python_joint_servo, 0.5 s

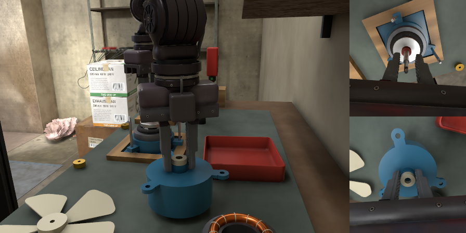R joints 82 24 -120 60 -57 9 18, 571 -219 942, 0 1 -100, 92 38 0, 26. L joints 78 9 -107 79 -69 -8 136, 459 1 978, 0 0 -100, -40 -92 0, 26. Torso joints 930. Base. Camera 656 -604 1131, -22 93 -29, 98 22 -3
right.servo_j([1.423, 0.423, -2.090, 1.047, -0.986, 0.155, 0.315])
right.gripper.move(0.026)
left.servo_j([1.369, 0.163, -1.861, 1.372, -1.212, -0.138, 2.373])
left.gripper.move(0.026)
torso.move(0.930)
base.move(0.000, 0.000, 0.000)

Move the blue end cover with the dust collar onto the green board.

right.servo_j([1.385, 0.395, -2.097, 0.986, -0.963, 0.165, 0.297])
right.gripper.move(0.042)
left.servo_j([1.342, 0.148, -1.879, 1.331, -1.183, -0.146, 2.334])
left.gripper.move(0.000)
